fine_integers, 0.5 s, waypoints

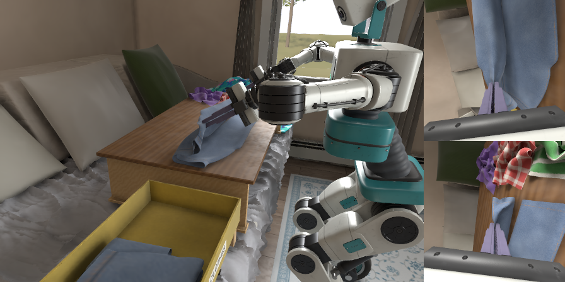R 527 -237 842, 81 2 -58, -58 -1 -81, 4. L 513 185 858, 84 1 -54, -54 3 -84, 4. Base. Camera 193 1060 1184, 30 -87 -39, -94 -33 2
52739,-23681,84248,-16641,16334,-8367,389,51275,18479,85807,-15932,16249,-8572,367,0,0,0

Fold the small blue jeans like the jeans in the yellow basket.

49042,-23766,83336,-17617,17203,-7421,298,49351,18526,83964,-16117,16335,-8328,98,-3,-6,-1
